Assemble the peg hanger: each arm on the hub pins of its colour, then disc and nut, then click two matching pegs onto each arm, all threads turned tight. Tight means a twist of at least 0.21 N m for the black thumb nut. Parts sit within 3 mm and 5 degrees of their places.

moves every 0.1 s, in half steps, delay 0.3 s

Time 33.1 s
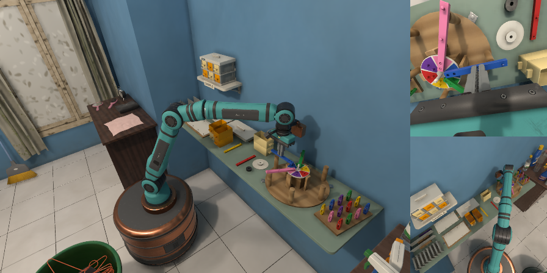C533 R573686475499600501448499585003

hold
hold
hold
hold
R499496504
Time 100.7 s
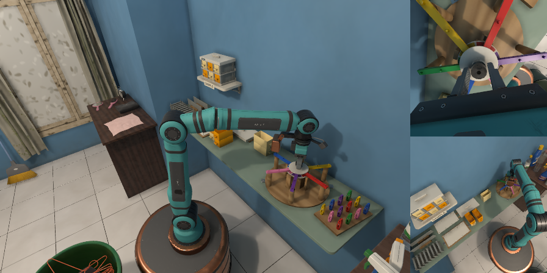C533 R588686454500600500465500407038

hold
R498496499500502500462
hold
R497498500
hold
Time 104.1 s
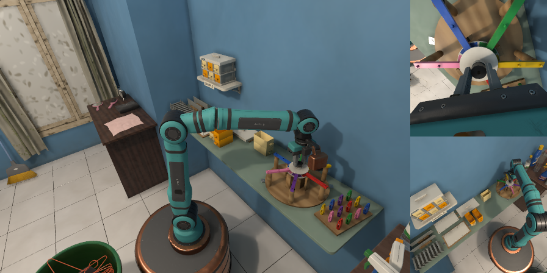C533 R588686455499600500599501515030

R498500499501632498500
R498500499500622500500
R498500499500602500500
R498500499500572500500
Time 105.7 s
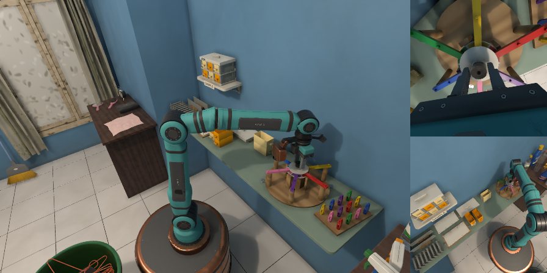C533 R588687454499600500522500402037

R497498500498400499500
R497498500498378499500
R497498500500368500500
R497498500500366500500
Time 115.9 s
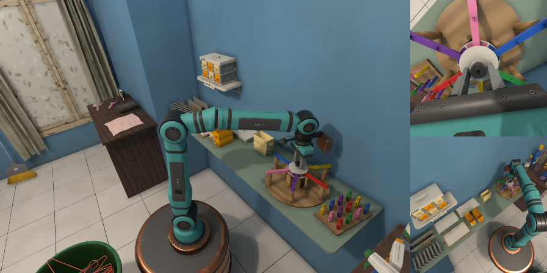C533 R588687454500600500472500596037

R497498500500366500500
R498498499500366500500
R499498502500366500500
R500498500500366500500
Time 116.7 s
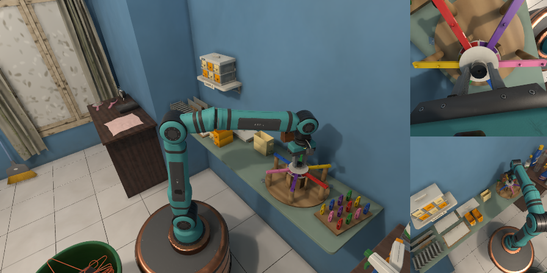C533 R588687455501600500406501466037

R497496500500428500500
R498494499500462500500
hold
hold
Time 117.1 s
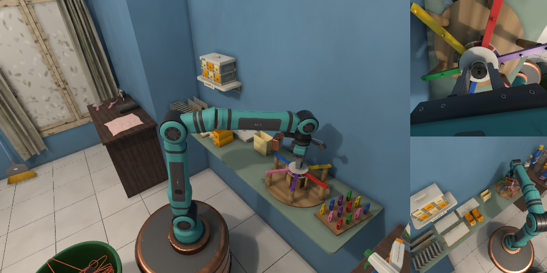C533 R588687454500600500454500411037

hold
R497498500500500500462
hold
hold
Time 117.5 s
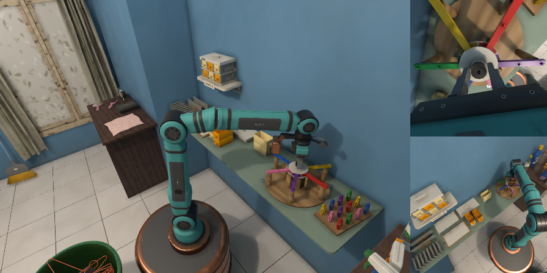C533 R588687454500600500470500405037

hold
R499498502500508500500
R499500502500524500500
R499502502500542500500
R497502500500558500500
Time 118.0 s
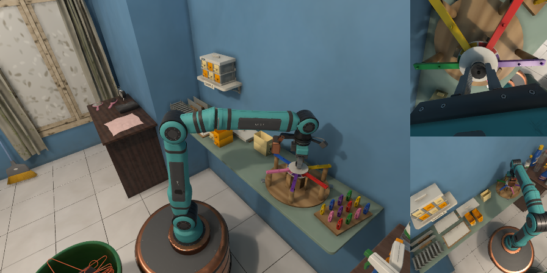C533 R588687454500600500470500405029

R497502500500578500500
R499502502500600500500
R499502502500620500500
R499502502500628500500
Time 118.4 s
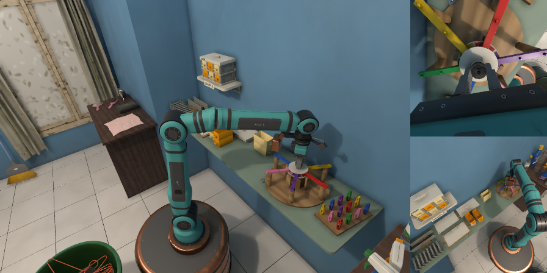C533 R588687454500600500451500413029

R499502502501632498500
R499502502501632498500
R499502502501632498500
R502502501501632498500
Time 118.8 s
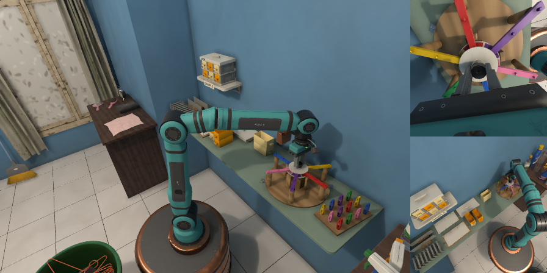C533 R588687454499600499408499462029

R502502501501632498500
R502502501501632498500
R502502501500632497500
R502502501500632497500
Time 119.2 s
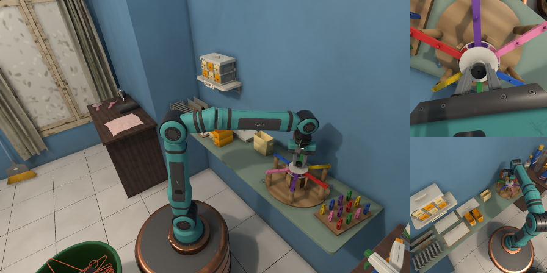C533 R587687454499600500408500539029

R502502501500630497500
R502502501500630497500
R502502501500632497500
R503502500500632497500
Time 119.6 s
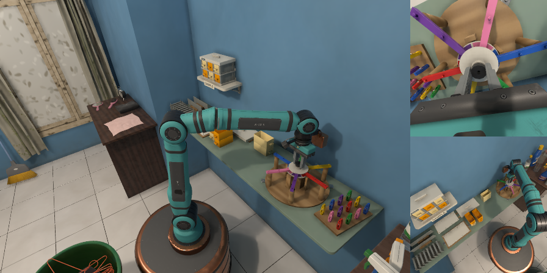C533 R587687454499600500464500593029

R503502500500632497500
R501500498500632500500
R501500498500632500500
R501500498498632499500
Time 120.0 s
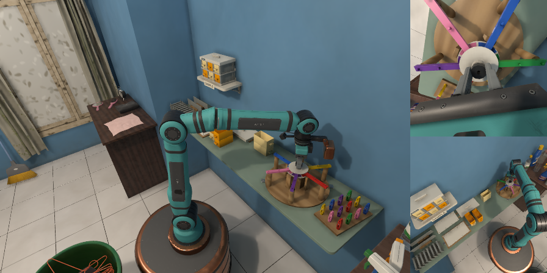C533 R587687454500600500541500591029

R500502500498632499500
R500500500498632499500
R500500500500632500500
R500500500500632500500
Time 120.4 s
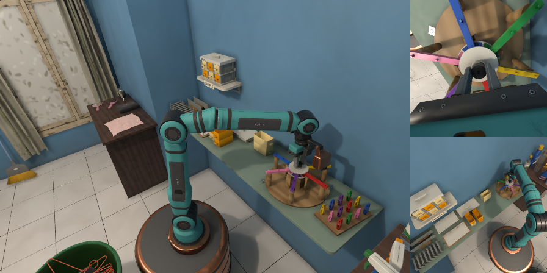C533 R587687455500600500594500534029

R498500499500632500500
R498500499500630500500
R498500499500620500500
R498500499500602500500
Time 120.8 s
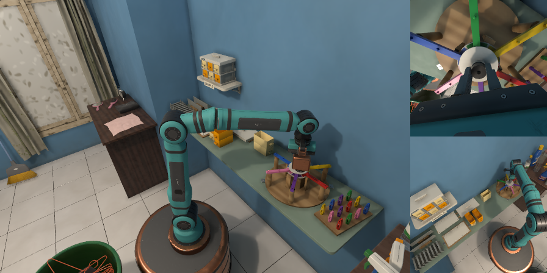C533 R588687455500600500590500456029

R498500499500572500500
R498500499500538500500
R497500500500514500500
hold
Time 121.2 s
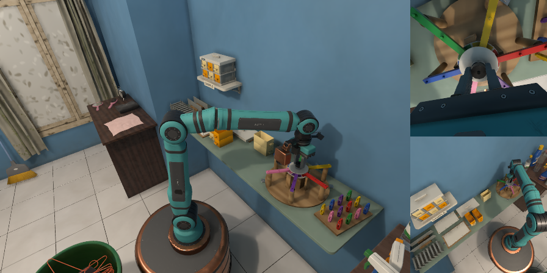C533 R588687454500600500538500407029

hold
R497500500500500500510
R497500500500500500509
hold
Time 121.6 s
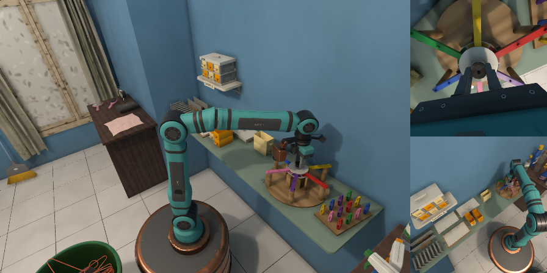C533 R588687454500600500522500402029

hold
R498498499500496500500
R498498499500476500500
R498498499500448500500
R497496500500414500500
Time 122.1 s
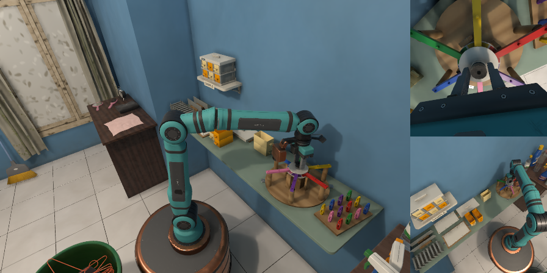C533 R588687455500600500521500402038

R499496502500390500500
R499498502500374500500
R498498499500368500500
R498498499500368500500
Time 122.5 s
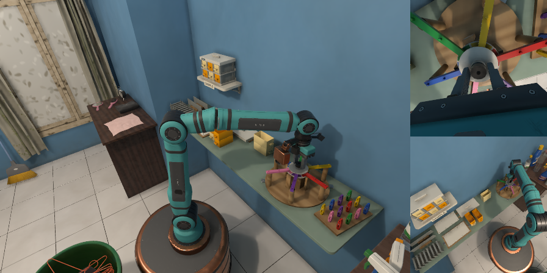C533 R588687454500600500546500411038

R498498499500368500500
R497498500500368500500
R497498500501368498500
R497496500501368498500
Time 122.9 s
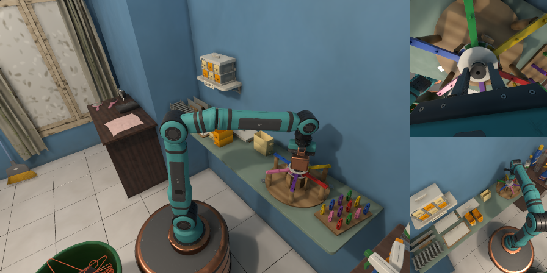C533 R588687454499600500595501469038

R497498500501368498500
R498498499498368499500
R498498499498368499500
R497496500501368498500
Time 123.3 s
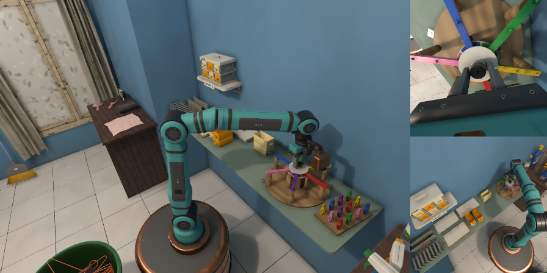C533 R588687454499600500588500548038

R497498500501368498500
R497498500500370500500
R498498499500372500500
R498498499500388500500
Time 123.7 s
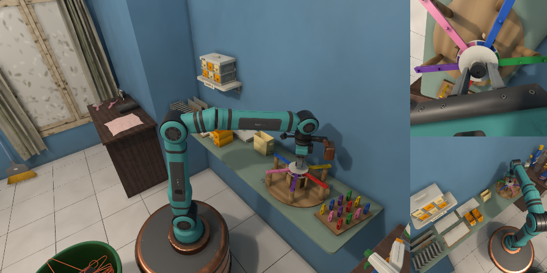C533 R588687454500600499526501596038

R498498499502412501500
R497496500500448500500
R497494500500476500500
hold
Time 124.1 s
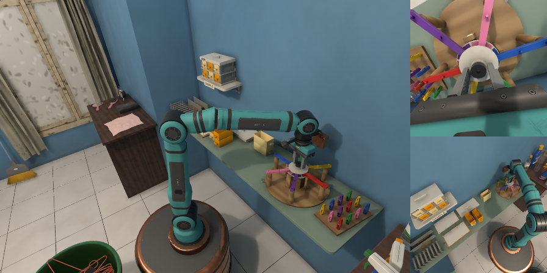C533 R588687454500600500452500587038

hold
hold
R498498499500500500462
hold
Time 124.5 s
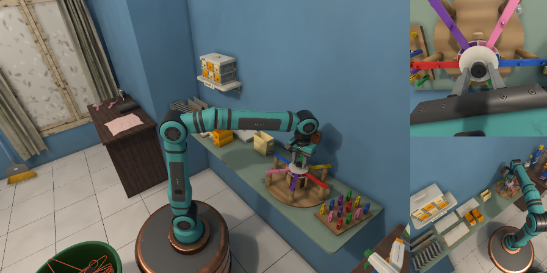C533 R588687454500600500432500574038

hold
hold
R500498500500508500500
R500500500500524500500
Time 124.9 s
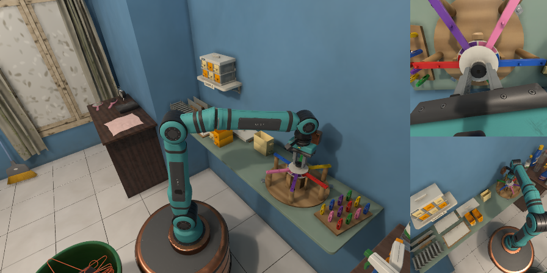C533 R588687454500600500432500574030

R498502499500542500500
R497502500501556498500
R497502500501574498500
R499502502500596500500
R499502502500614500500
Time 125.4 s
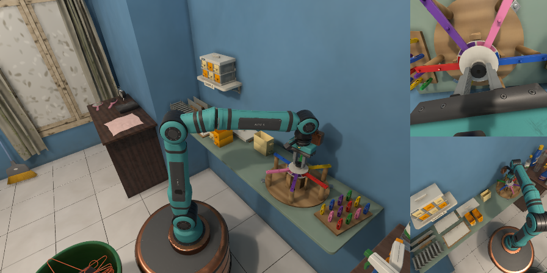C533 R588687454500600500441500581030

R499502502500624500500
R497502500501626498500
R499502502500626500500
R499500502500626500500
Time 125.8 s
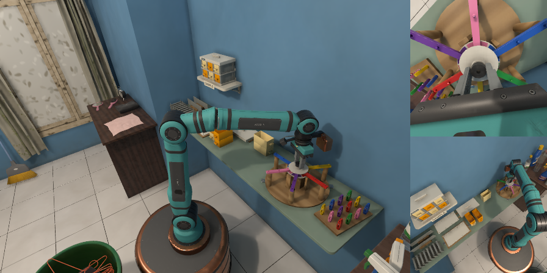C533 R588687454500600500490500600030

R499500502500626500500
R499500502501626498500
R499500502500626500500
R499500502500616500500
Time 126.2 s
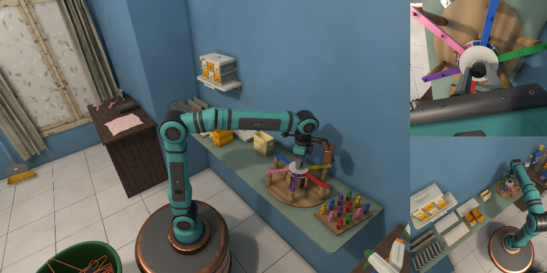C533 R588687454500600500562501579030

R499500502500598500500
R499500502500568500500
R499500502500538500500
hold
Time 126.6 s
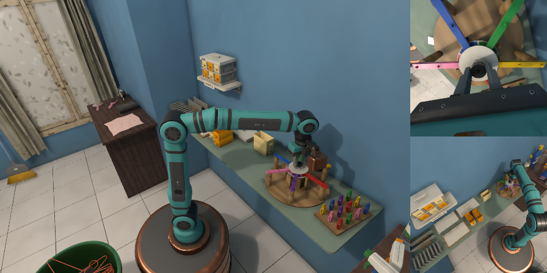C533 R587687454500600500599500516030

hold
hold
R502500501500524500500
R502500501500550500500
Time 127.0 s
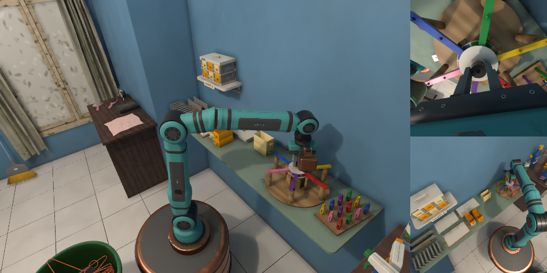C533 R587687454500600500599500486030

R502500501498582499500
R502500501498600499500
R502500501501598498500
R502500501501582498500
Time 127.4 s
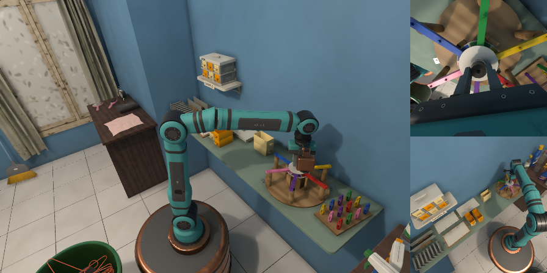C533 R587687454499600500597501475030

R500500500501552498500
hold
R498500499500508500500
hold
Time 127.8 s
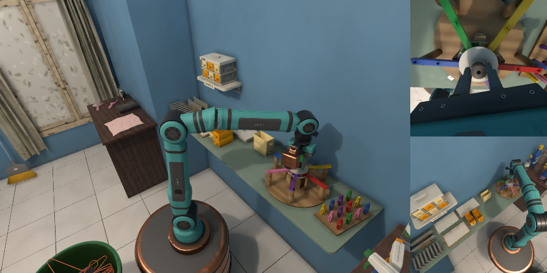C533 R588687455500600500570500429031

hold
R498500499500500500510
R498500499500500500509
hold
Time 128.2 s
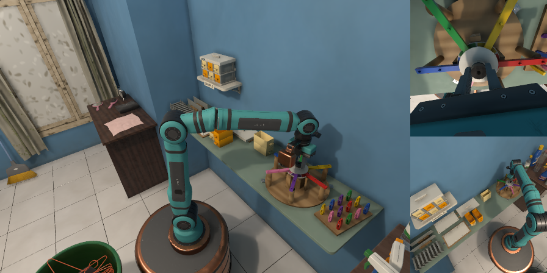C533 R588687455500600500562500421029

hold
R497496500500488500500
R497496500500466500500
R497496500500434500500
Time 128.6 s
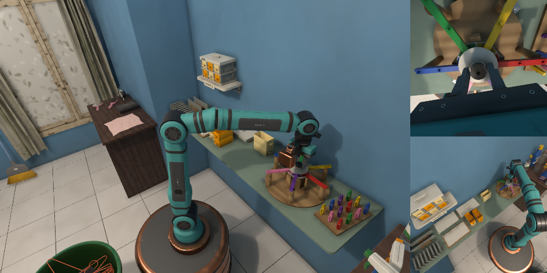C533 R588688454500600500561500421038

R497498500500406500500
R497498500500386500500
R497498500500376500500
R498498499498374499500
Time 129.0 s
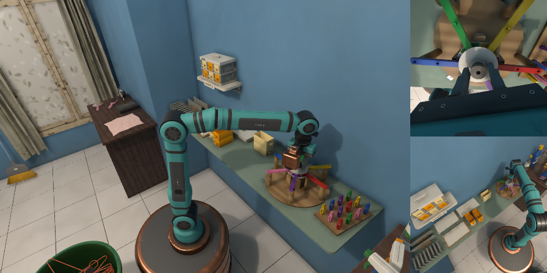C533 R588687454500600500579500439038

R498498499500374497500
R498498499501386498500
R497498500500404500500
R497496500500432500500
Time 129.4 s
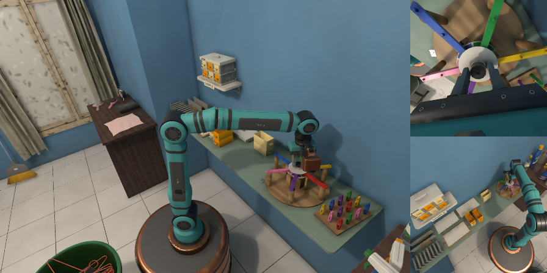C533 R588687454500600500600500508038

hold
R497494500
hold
R497496500500500500500
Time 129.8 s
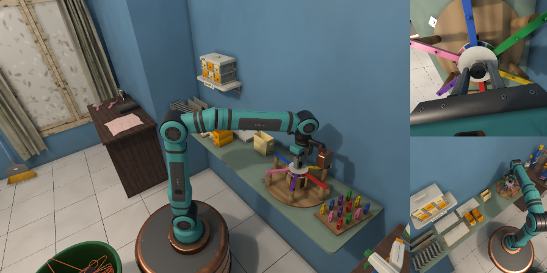C533 R588687454500600500580500559038

R497498500500500500462
hold
hold
R500498500
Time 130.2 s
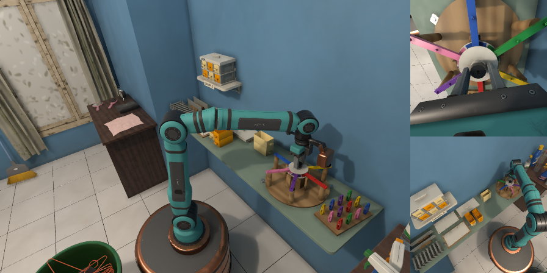C533 R588687454500600500579500561038

R500498500500508500500
R500500500500524500500
R500500500500540500500
R500500500500556500500
R499500502501574498500
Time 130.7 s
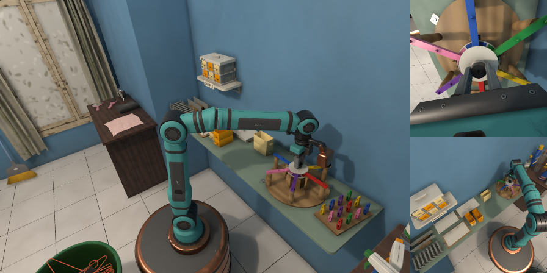C533 R587687454500600500580500561029

R499500502501596498500
R499500502500604500500
R499500502500596500500
R500500500500570500500
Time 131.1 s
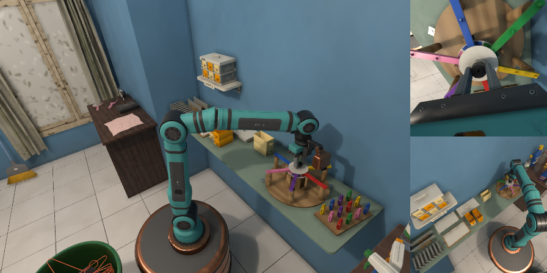C533 R587687454499600500593500536029

R500500500500540500500
R500500500
hold
hold
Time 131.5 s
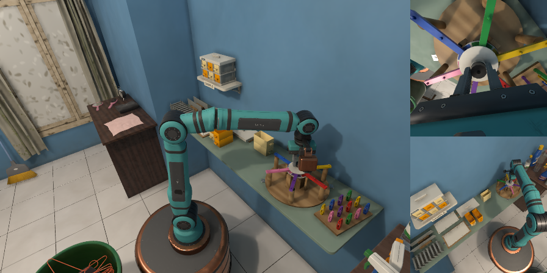C533 R587687454500600500599500484031

R500500500500504500510
hold
hold
hold
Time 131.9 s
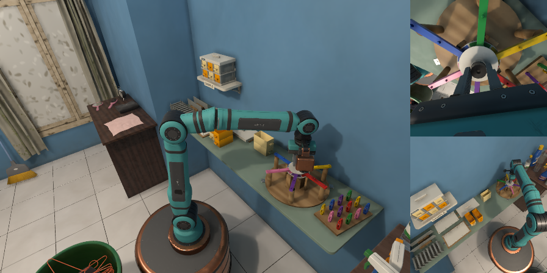C533 R587687454500600500598500478031

hold
hold
hold
R499494502
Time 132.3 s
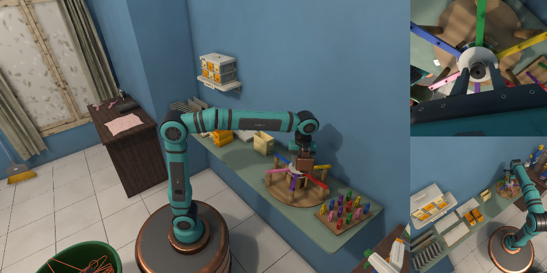C533 R588687454499600500597501476041

R499488502
R497476500
R497466495498498499497
R493454471500494497500
R489450440501486498497
R493468400500474500500
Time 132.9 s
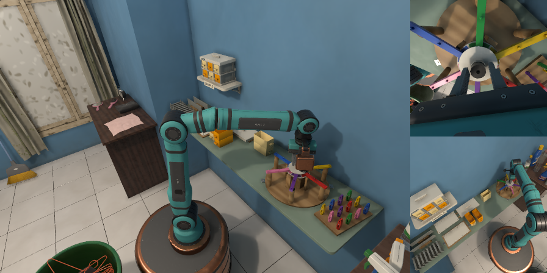C533 R588686455499600500597501476041

R505490373500462500495
R527510360500452500500
R548516364500448500496
R575518375498446499500
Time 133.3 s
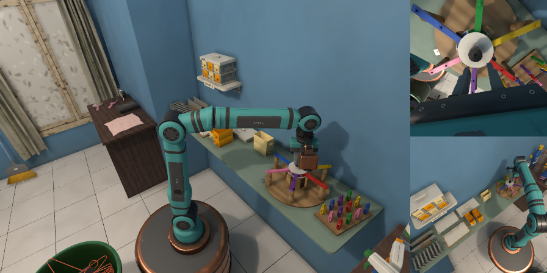C533 R586679446500600500599500484035

R591524393497448500497
R594544421497454500500
R581568450498460499500
R553574476498472499500
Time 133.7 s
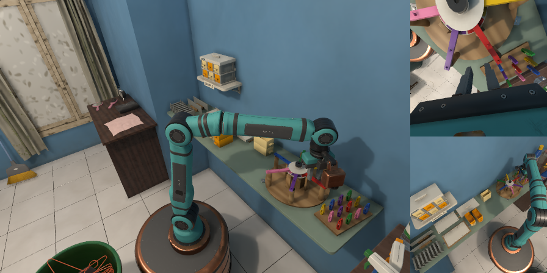C533 R594681422500600501599500514026

R526562490498484499500
R507542498
R500526500
R500514500
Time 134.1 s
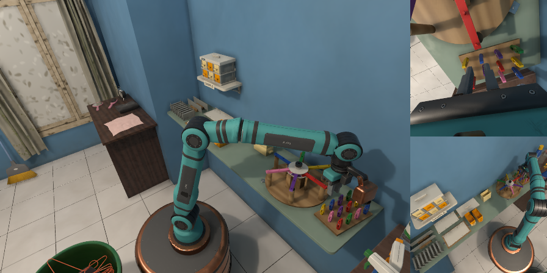C533 R608691411500600500592500538023

hold
hold
hold
R497504503
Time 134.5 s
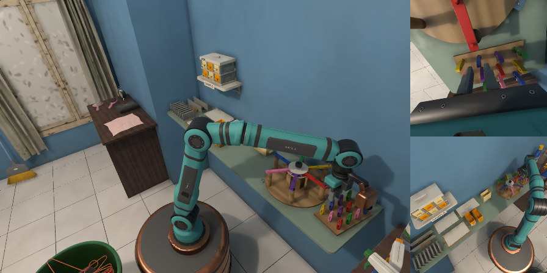C533 R610697411500600500591500541023

R496512505
R496526505
R497538503
R499542502
R499538502
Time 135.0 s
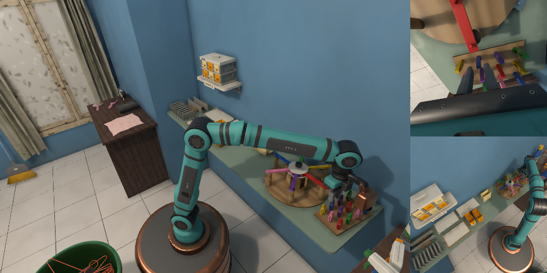C533 R610698411500600500591500541023

R497528500
R497518500
hold
hold
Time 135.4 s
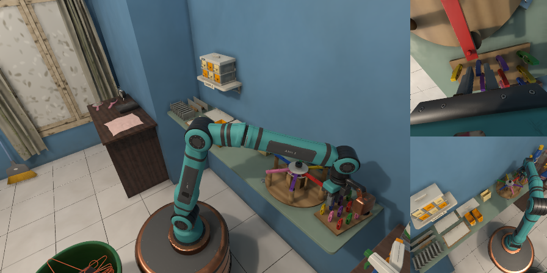C533 R610705411500600500591500541023

hold
R499498502501500498477
hold
hold
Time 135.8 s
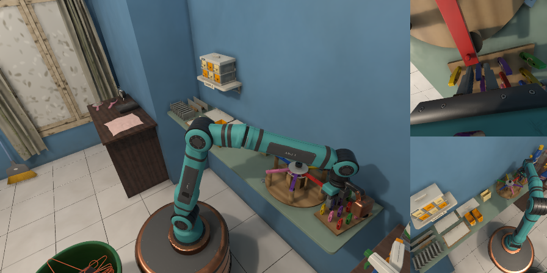C533 R609708411500600500591500541023

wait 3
R497492500
R497486500
R497474500
R499458502
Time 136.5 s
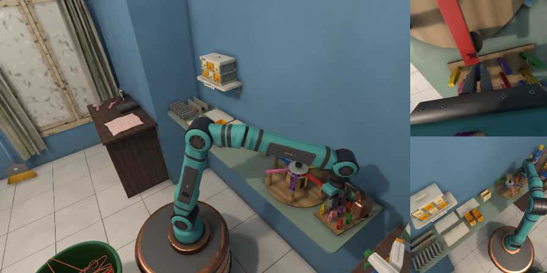C533 R609708411500600500591500541009

R496422502
R491388505500498500500
R475366516
R455366531
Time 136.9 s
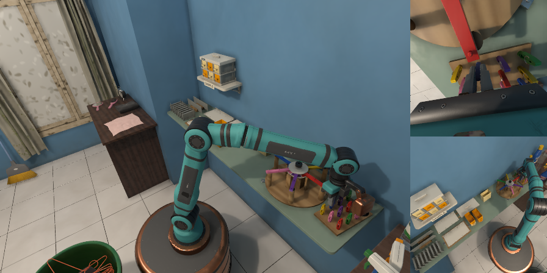C533 R609705411501600500591499541009

R424398557499498502500
R399438581
R394470607
R401482623500498500500
